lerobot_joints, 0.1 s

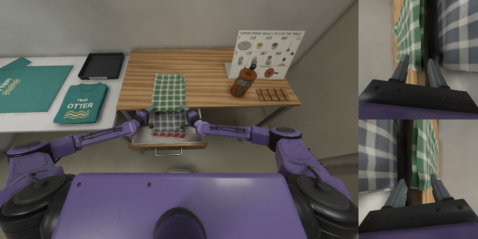R joints 51 38 81 96 -54 44 9, 544 -29 847, 81 49 -31, 27 17 95, 55. L joints 44 60 90 104 -58 29 19, 538 175 852, 81 -45 -37, -32 18 -93, 42. Torso joints 823. Base. Head 0 62. Camera 114 0 1521, 47 0 -88, 0 -100 0
{"right_j1.pos": 50.7, "right_j2.pos": 37.5, "right_j3.pos": 80.6, "right_j4.pos": 96.4, "right_j5.pos": -54.2, "right_j6.pos": 43.6, "right_j7.pos": 8.7, "right_grip.pos": 59, "left_j1.pos": 43.8, "left_j2.pos": 59.8, "left_j3.pos": 90.2, "left_j4.pos": 104.5, "left_j5.pos": -58.2, "left_j6.pos": 29.0, "left_j7.pos": 18.8, "left_grip.pos": 45, "t1.pos": 823.1, "forward.pos": 0.0, "left.pos": 0.0, "turn_left.pos": 0.0, "pan.pos": 0.1, "tilt.pos": 62.0}

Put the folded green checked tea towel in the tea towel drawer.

{"right_j1.pos": 51.2, "right_j2.pos": 37.1, "right_j3.pos": 80.7, "right_j4.pos": 95.3, "right_j5.pos": -53.7, "right_j6.pos": 42.6, "right_j7.pos": 9.4, "right_grip.pos": 59, "left_j1.pos": 44.3, "left_j2.pos": 59.2, "left_j3.pos": 90.2, "left_j4.pos": 103.4, "left_j5.pos": -57.8, "left_j6.pos": 28.4, "left_j7.pos": 19.0, "left_grip.pos": 45, "t1.pos": 823.1, "forward.pos": 0.0, "left.pos": 0.0, "turn_left.pos": 0.0, "pan.pos": 0.1, "tilt.pos": 62.0}
